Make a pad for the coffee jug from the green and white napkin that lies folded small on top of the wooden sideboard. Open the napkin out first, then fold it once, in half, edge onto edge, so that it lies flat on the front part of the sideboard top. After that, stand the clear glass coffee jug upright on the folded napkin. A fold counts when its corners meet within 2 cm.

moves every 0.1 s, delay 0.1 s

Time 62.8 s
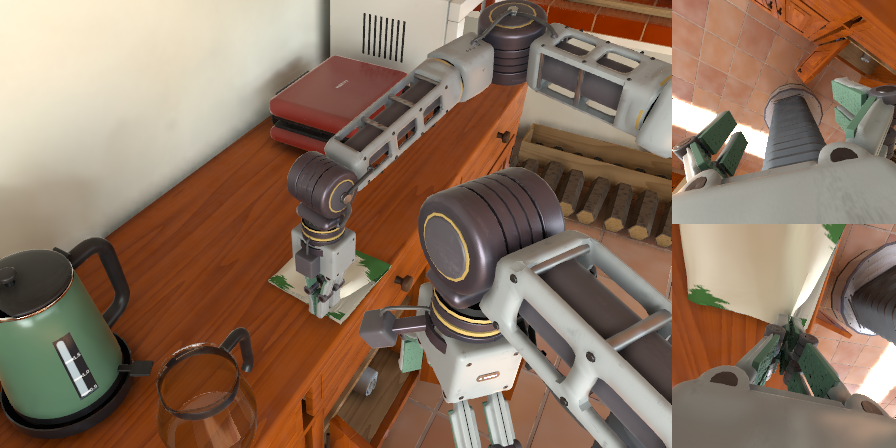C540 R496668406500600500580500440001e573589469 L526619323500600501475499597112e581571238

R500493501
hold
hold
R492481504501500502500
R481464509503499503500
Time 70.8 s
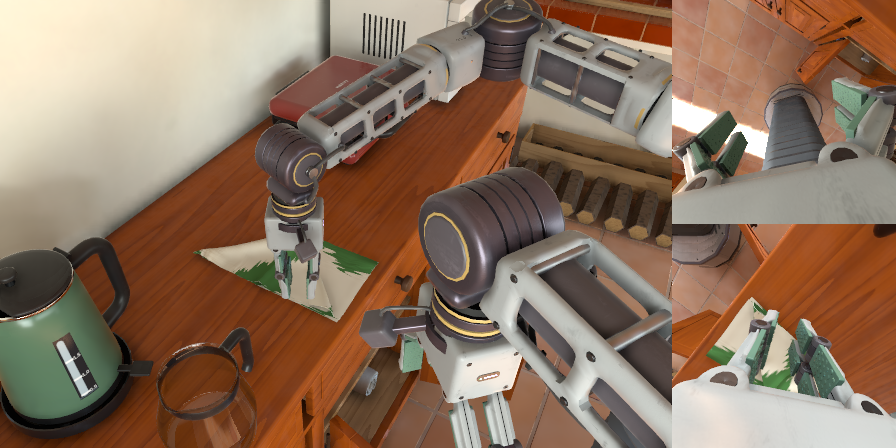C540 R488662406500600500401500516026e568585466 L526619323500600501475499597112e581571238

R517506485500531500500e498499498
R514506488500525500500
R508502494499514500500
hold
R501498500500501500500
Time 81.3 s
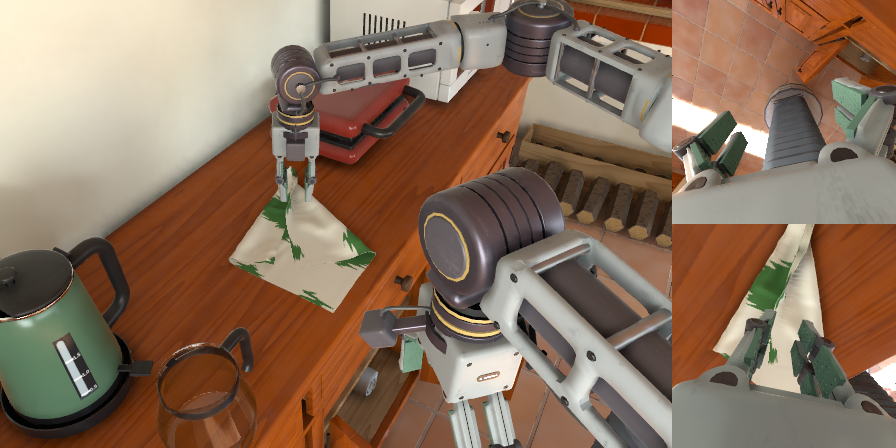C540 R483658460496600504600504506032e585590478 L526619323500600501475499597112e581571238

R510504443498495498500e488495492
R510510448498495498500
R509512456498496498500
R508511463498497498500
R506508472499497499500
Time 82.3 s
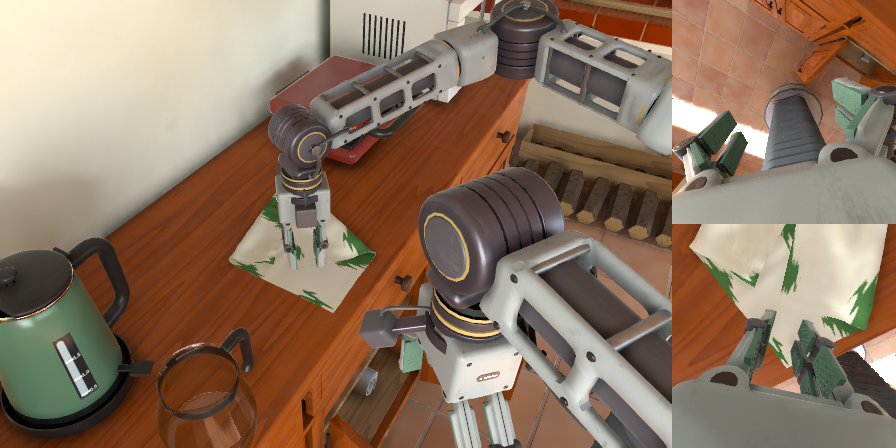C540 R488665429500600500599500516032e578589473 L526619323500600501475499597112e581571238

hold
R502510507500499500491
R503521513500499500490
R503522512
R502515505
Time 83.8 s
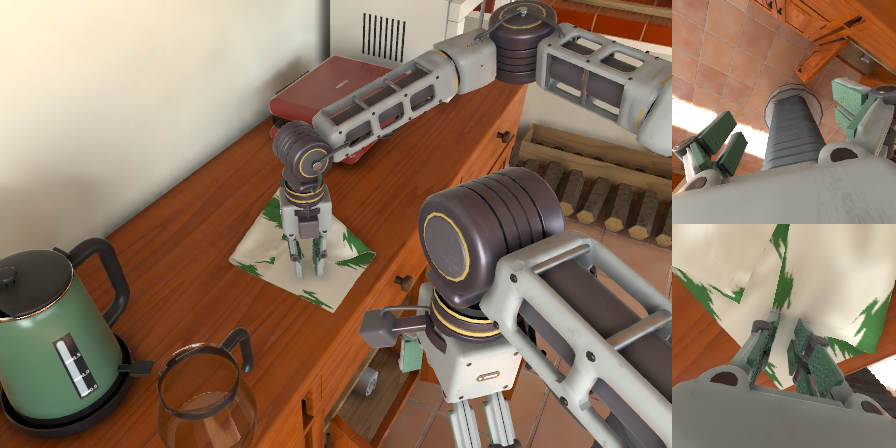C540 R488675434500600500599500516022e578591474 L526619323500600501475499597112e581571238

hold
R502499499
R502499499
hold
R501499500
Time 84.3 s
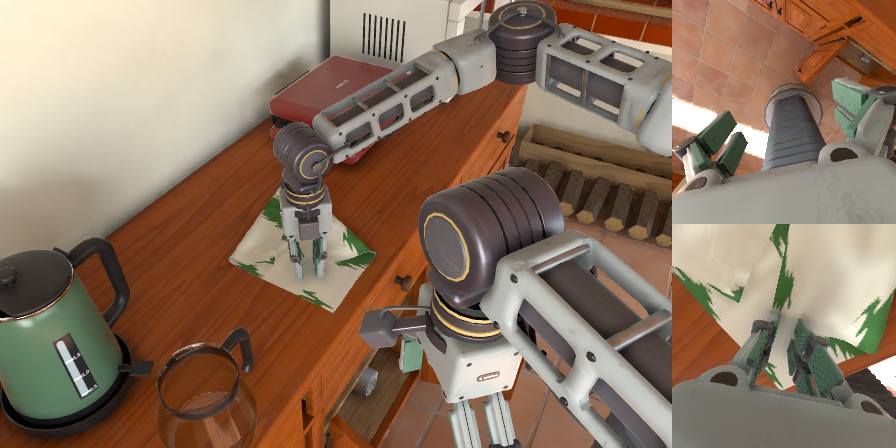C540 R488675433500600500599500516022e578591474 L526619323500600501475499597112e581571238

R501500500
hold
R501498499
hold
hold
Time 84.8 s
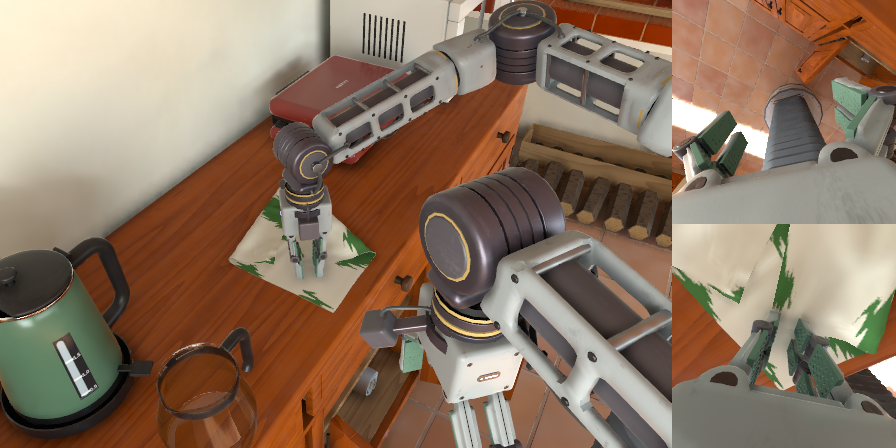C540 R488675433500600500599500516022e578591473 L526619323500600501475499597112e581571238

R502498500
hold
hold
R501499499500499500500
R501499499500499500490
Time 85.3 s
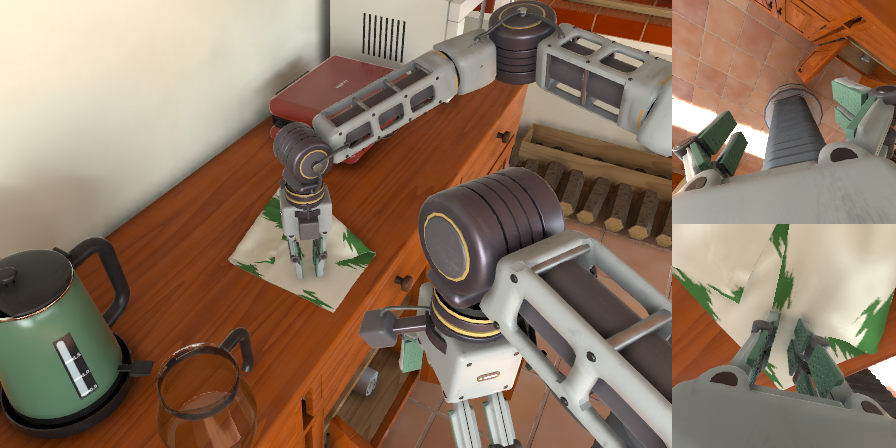C540 R488675433500600500599500517022e578591473 L526619323500600501475499597112e581571238

R502499499500500500490
R502500499500500500490
R501499500500500500494
hold
R501498499500500500495
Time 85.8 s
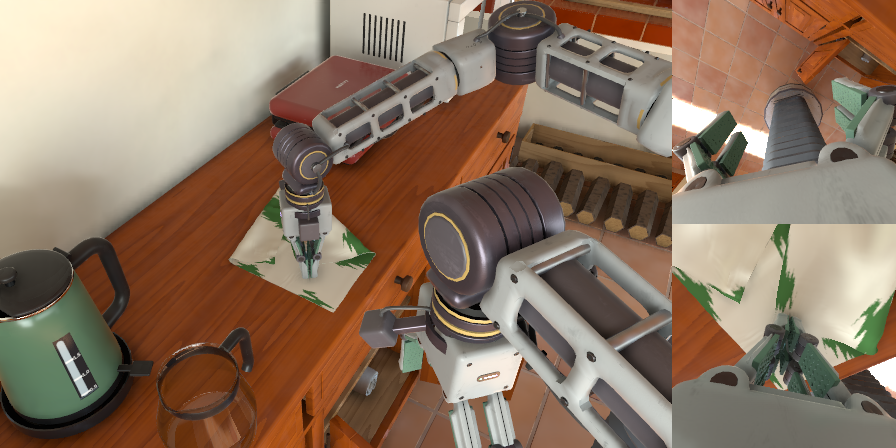C540 R488676434500600500599500517000e578591473 L526619323500600501475499597112e581571238

R502498499
hold
hold
hold
R501491499500500500510
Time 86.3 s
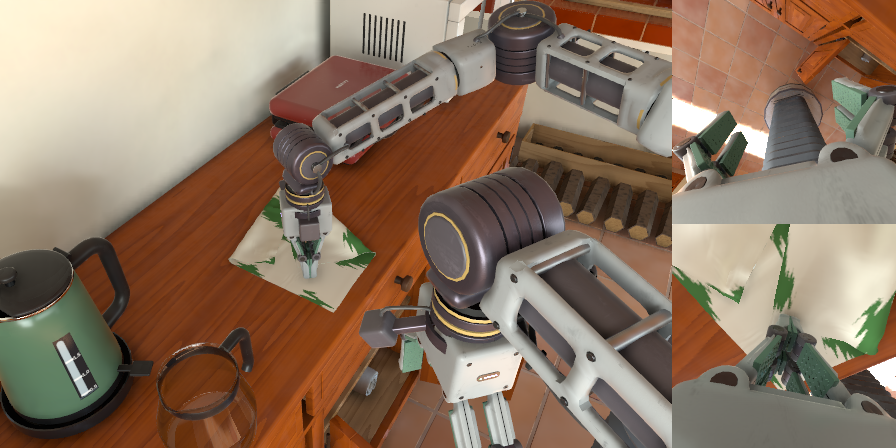C540 R488676433500600500598500517000e578591473 L526619323500600501475499597112e581571238

R501485499500500500522
R501483499
R501486499
R501491499
hold
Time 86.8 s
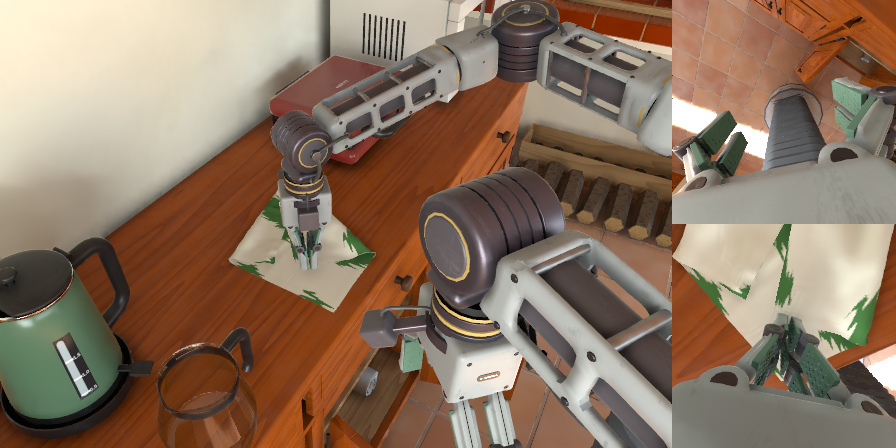C540 R488670433500600500598500517020e579590474 L526619323500600501475499597112e581571238

hold
hold
hold
hold
R502504500499500500503
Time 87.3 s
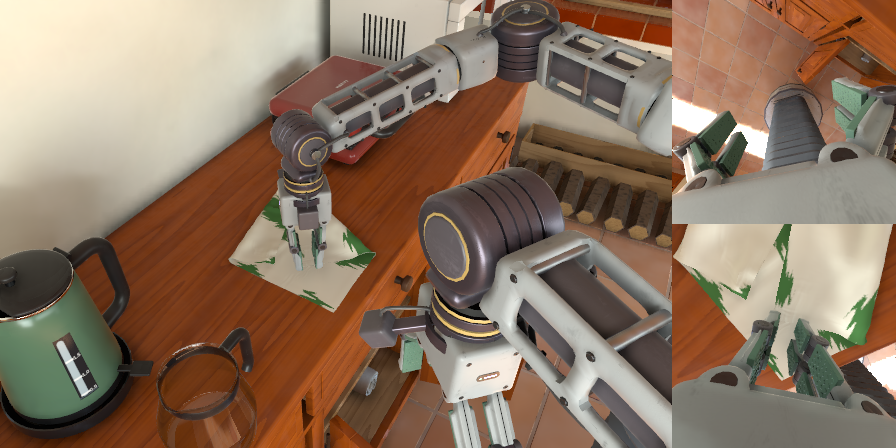C540 R488670433500600500598500517022e579590474 L526619323500600501475499597112e581571238

R502509500498500500505
R502510500
R501506500499500500500
R502502500
hold
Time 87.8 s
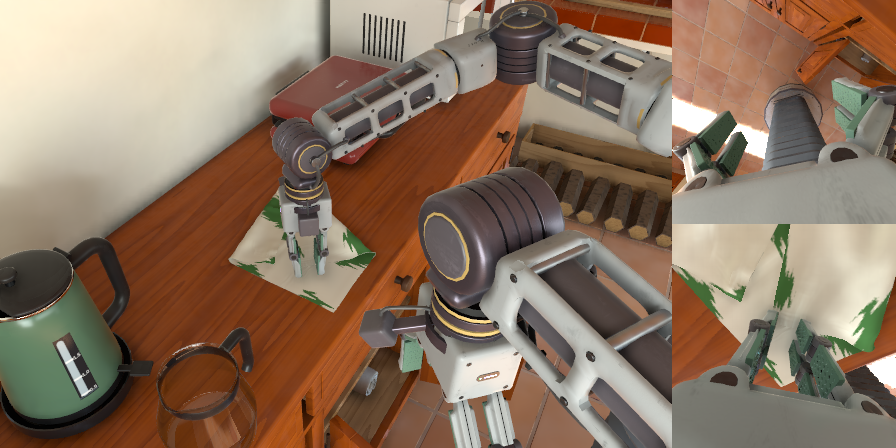C540 R488674434500600498599500517027e579591474 L526619323500600501475499597112e581571238

R502498499
hold
hold
R501499499
hold
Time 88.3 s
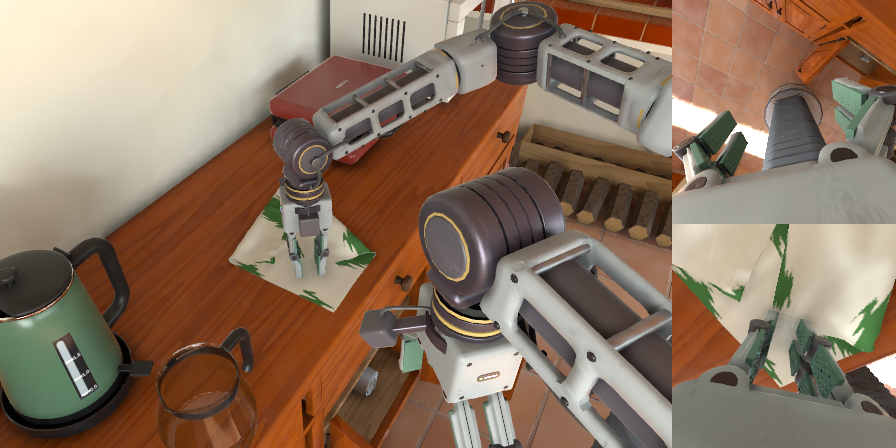C540 R488674434500600498598500517027e579591474 L526619323500600501475499597112e581571238

R501499499
hold
R502499499
R502499500
R501499500
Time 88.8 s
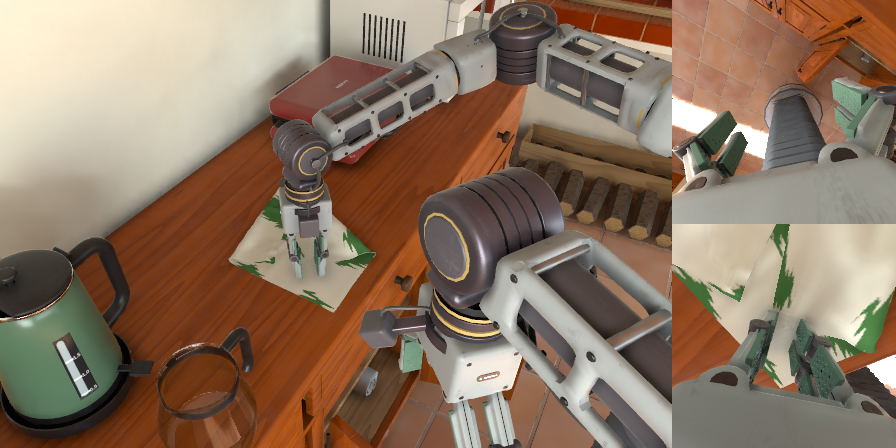C540 R489675434500600498598500517027e579591474 L526619323500600501475499597112e581571238

R501499499
R501499499
R501498499
hold
hold
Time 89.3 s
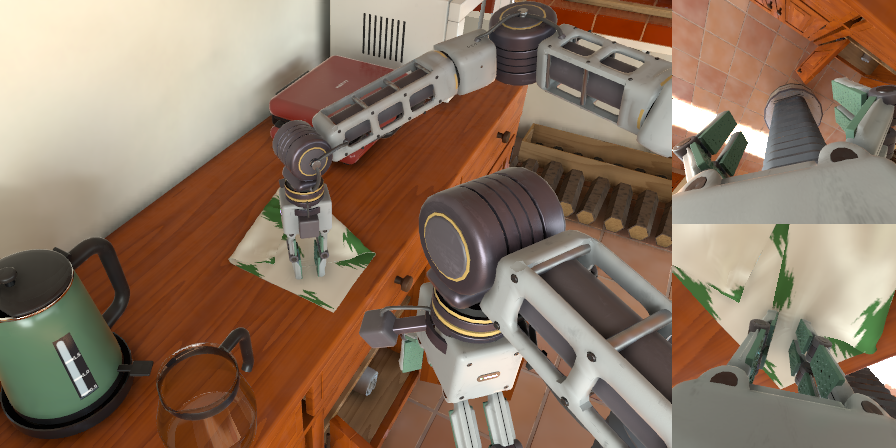C540 R488675433500600498598500517027e578591474 L526619323500600501475499597112e581571238

hold
hold
hold
hold
R502499500
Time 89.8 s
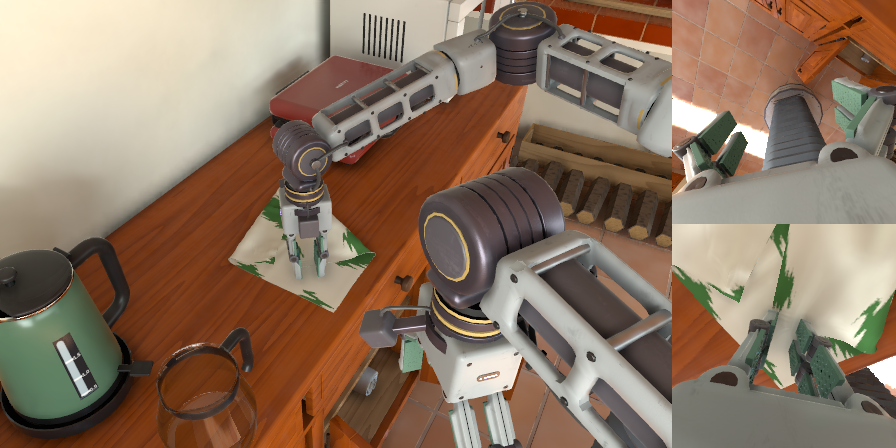C540 R488675433500600498598500517027e578591474 L526619323500600501475499597112e581571238

R502500500500500500490
R502500499500500500490
R502500499500500500490
R501499500500500500497
R501499500
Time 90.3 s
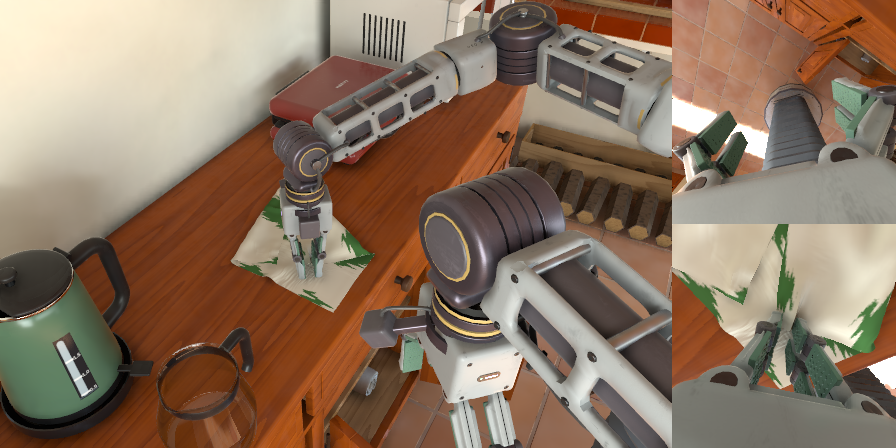C540 R489675433500600498598500517014e579591474 L526619323500600501475499597112e581571238

hold
hold
hold
hold
hold
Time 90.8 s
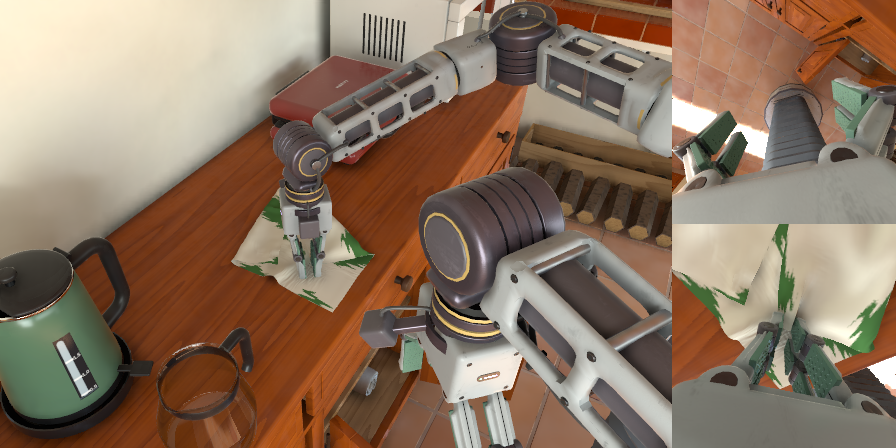C540 R488675433500600498598500517014e578591474 L526619323500600501475499597112e581571238

hold
hold
hold
hold
hold
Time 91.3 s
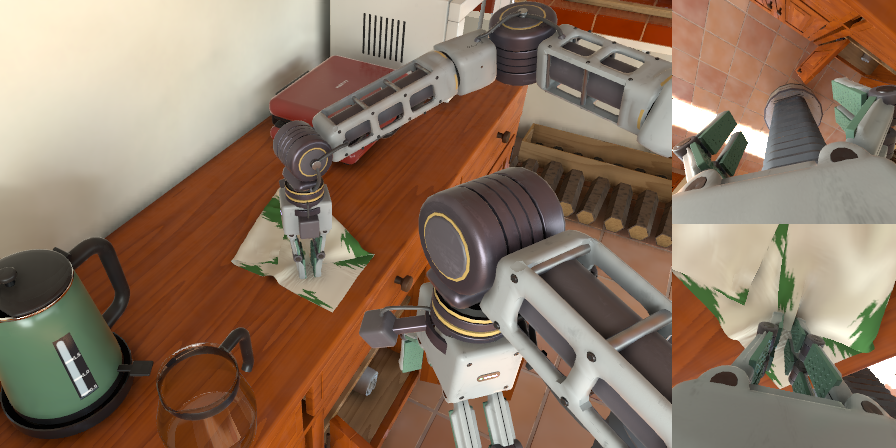C540 R488675433500600498598500517014e578591474 L526619323500600501475499597112e581571238

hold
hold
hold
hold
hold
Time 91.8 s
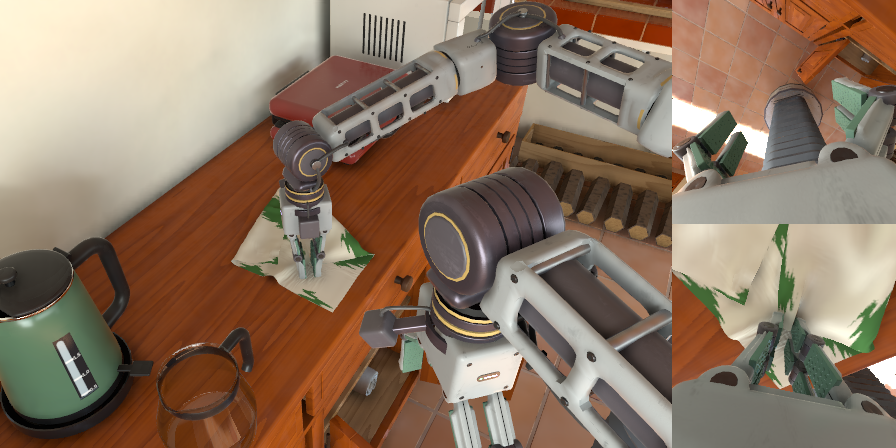C540 R488675433500600498598500517014e578591474 L526619323500600501475499597112e581571238

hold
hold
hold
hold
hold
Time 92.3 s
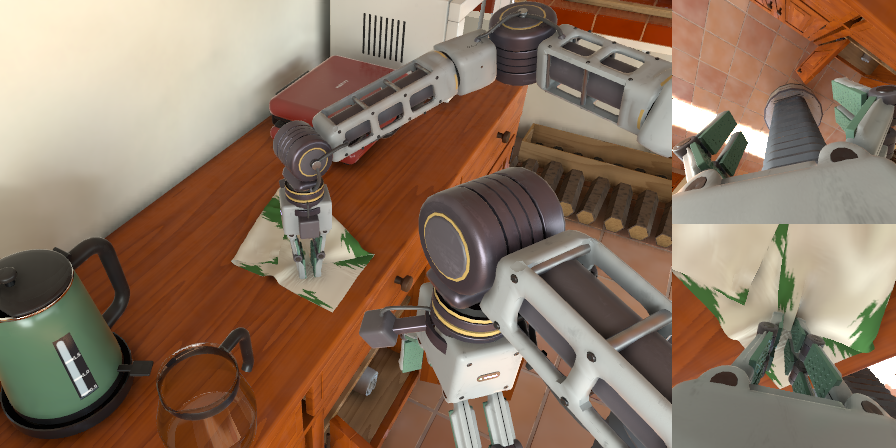C540 R488675433500600498598500517014e578591474 L526619323500600501475499597112e581571238

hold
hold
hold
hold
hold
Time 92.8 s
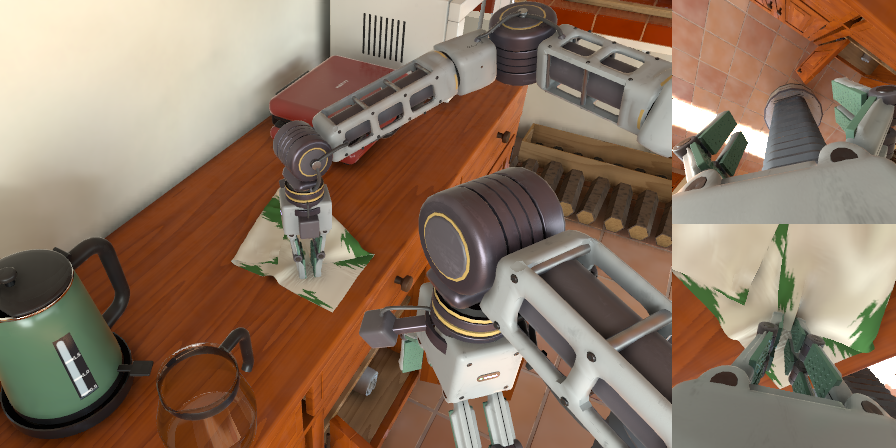C540 R488675433500600498598500517014e578591474 L526619323500600501475499597112e581571238

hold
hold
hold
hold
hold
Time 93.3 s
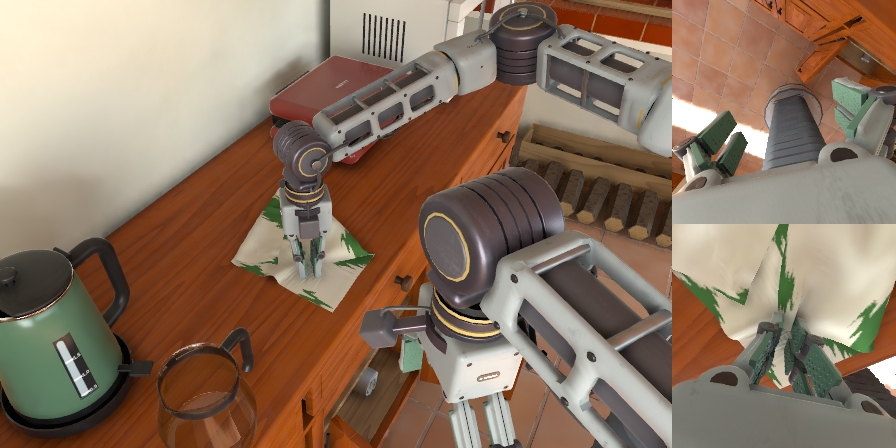C540 R488675433500600498598500517014e578591474 L526619323500600501475499597112e581571238

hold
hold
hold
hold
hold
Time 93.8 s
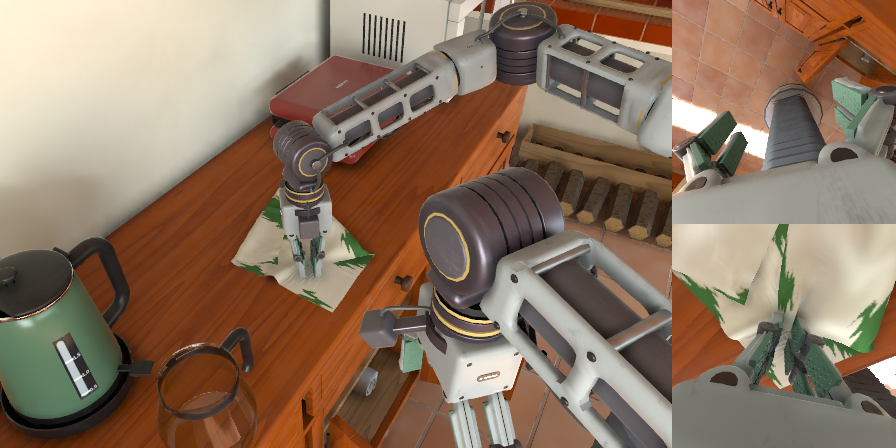C540 R488675433500600498598500517014e578591474 L526619323500600501475499597112e581571238

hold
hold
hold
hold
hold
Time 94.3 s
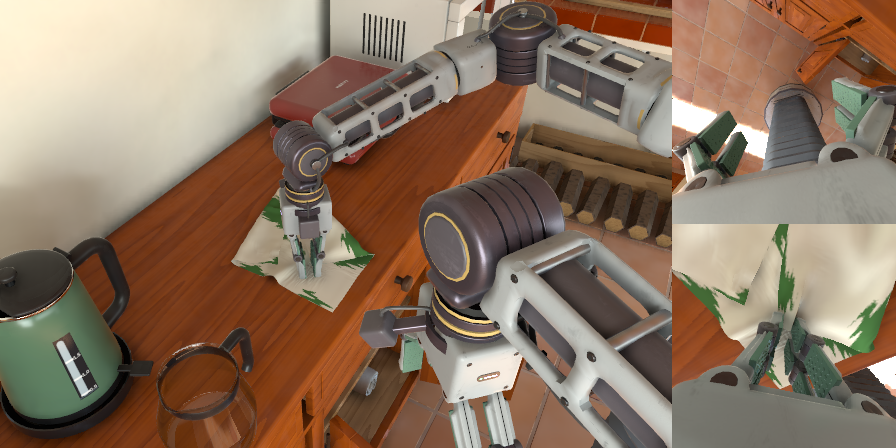C540 R488675433500600498598500517014e578591474 L526619323500600501475499597112e581571238

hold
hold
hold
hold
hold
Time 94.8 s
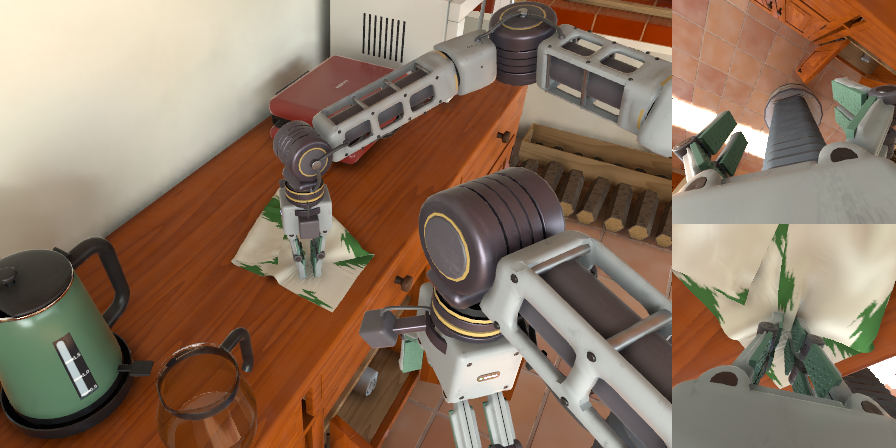C540 R488675433500600498598500517014e578591474 L526619323500600501475499597112e581571238

R502499499500500500493
R502500499500500500493
R501500500500500500494
R501499500500500500495
hold
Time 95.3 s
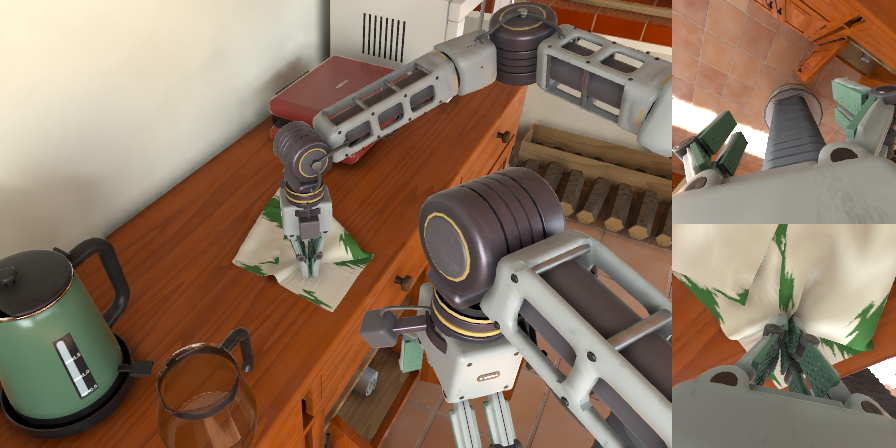C540 R489676434500600498598500517003e578592474 L526619323500600501475499597112e581571238

hold
hold
hold
hold
hold
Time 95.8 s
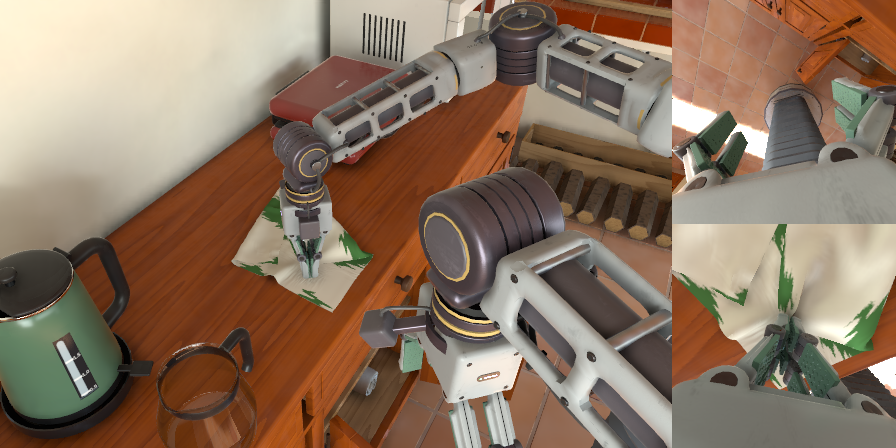C540 R489676434500600498598500517001e578592474 L526619323500600501475499597112e581571238

R503492499
R504485500
R505478500
R506476500
R505484500
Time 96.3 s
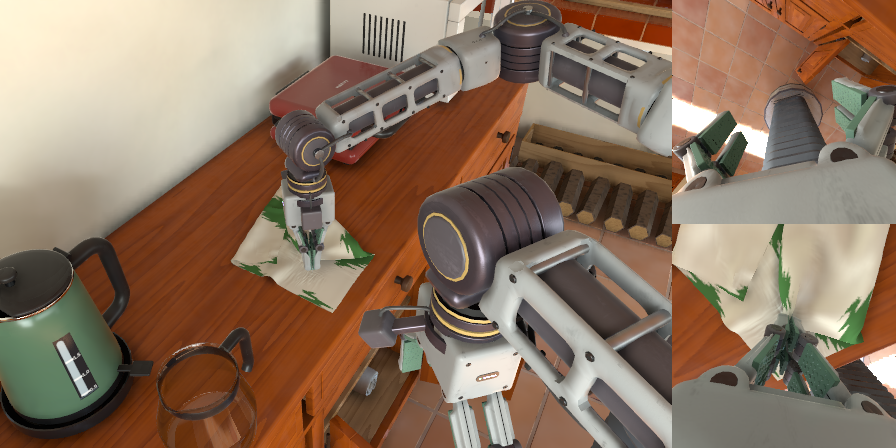C540 R490668434500600498598500517001e581591476 L526619323500600501475499597112e581571238

R503493500
hold
hold
hold
R500488512500495500500
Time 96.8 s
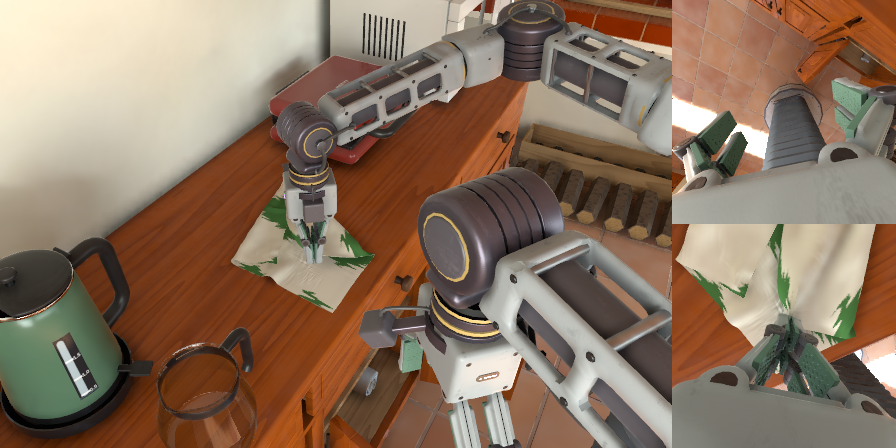C540 R491667434500600498598500517001e582591476 L526619323500600501475499597112e581571238

R501478525500489500500
R511473530500486500500
R524475528500484500500
R532479527500483500500
R536485527501484500500
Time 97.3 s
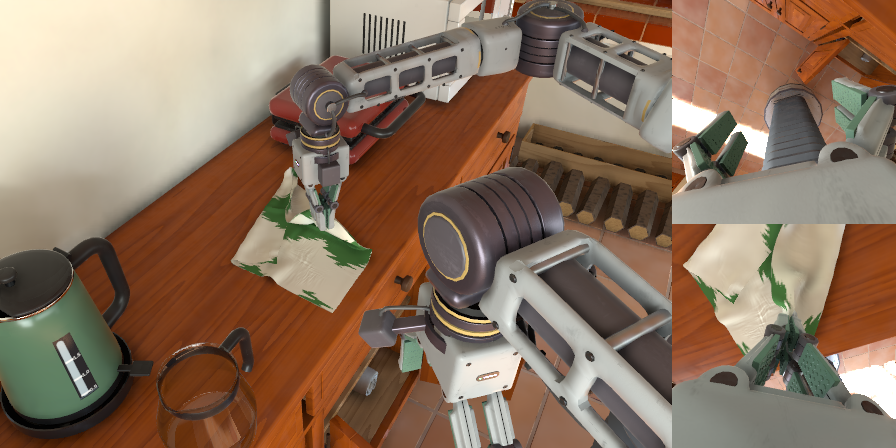C540 R499656448500600498591501542001e595593482 L526619323500600501475499597112e581571238

R538491526501485500500
R539497524501485499500
R540503523501484499500e537514508
R541508522500484499500e538517506
R541513519500485500500
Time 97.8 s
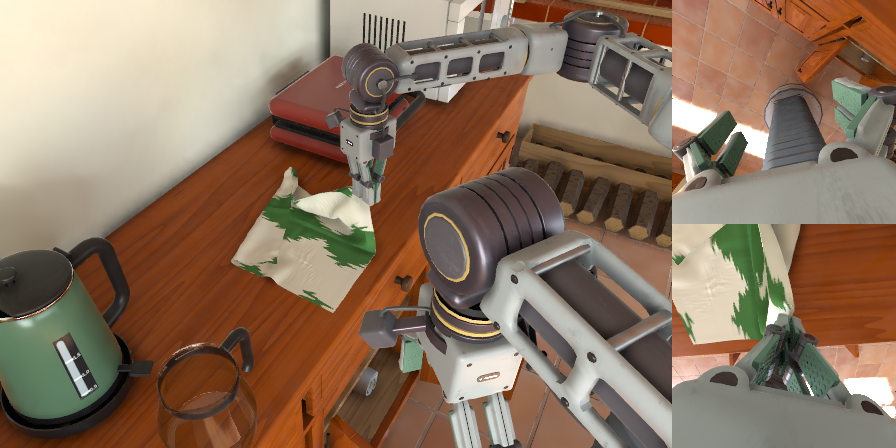C540 R519656461500600499575501566001e617600487 L526619323500600501475499597112e581571238

R540517517501485500500
R537522513501485500500
R534525509500485499500
R527525505500489499500e521506498
R519522502500494500500
